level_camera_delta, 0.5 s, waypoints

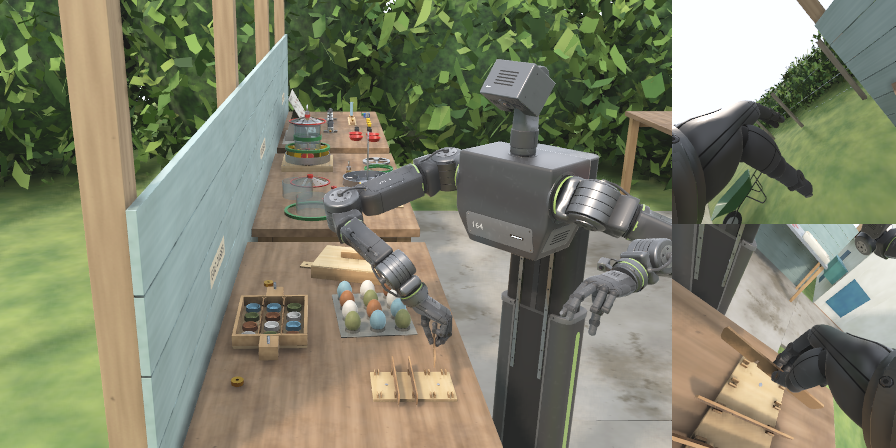R 232 770 1464, 0 100 1, 100 0 -9, 0, tips 13 31 104, 20 43 106, 5 43 105, -8 35 50, -18 34 45. L 436 561 1138, -47 82 -33, 66 58 48, 81, tips 13 11 103, 20 -89 104, 5 -90 105, -8 -34 56, -18 -32 50. Base. Camera 882, 0 32 95, 100 0 0

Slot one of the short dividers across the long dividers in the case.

R331493641508569503500t501506498i499497499m500497499r500499501l500500500 L499499501500500500500t500500500i500500500m500500500r500500500l501500500 B500500500
